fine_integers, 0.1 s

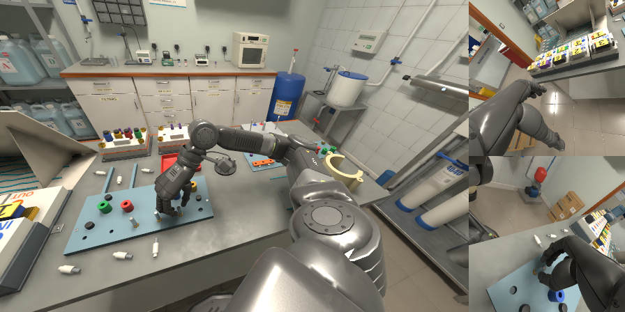R 353 -154 62, 0 5 -100, 0 100 5, 17, tips 15 31 124, 24 63 125, 7 63 125, -10 40 66, -21 39 59. L 260 523 329, 0 0 -100, -100 0 0, 96, tips 15 12 123, 21 -106 124, 4 -106 125, -13 -107 122, -28 -104 102. Base. Head -48 38. Camera 99 -63 475, 46 -59 -66, -74 -67 8
35317,-15429,6240,26,31378,811,1728,1504,3063,12423,2401,6313,12516,654,6269,12540,-951,3983,6637,-2133,3856,5910,26006,52301,32932,22199,-22168,-24,9600,1506,1200,12308,2108,-10566,12423,400,-10619,12530,-1253,-10691,12154,-2813,-10437,10222,0,0,0,-8407,6554

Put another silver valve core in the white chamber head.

35339,-15430,5609,22,31363,801,999,1504,3463,12423,2401,5913,12516,654,5769,12540,-956,3984,6650,-2116,3857,5915,25999,52298,32939,22195,-22166,-41,9600,1506,1200,12308,2108,-10565,12424,400,-10618,12530,-1253,-10691,12154,-2813,-10437,10222,-3,0,-1,-8404,6553
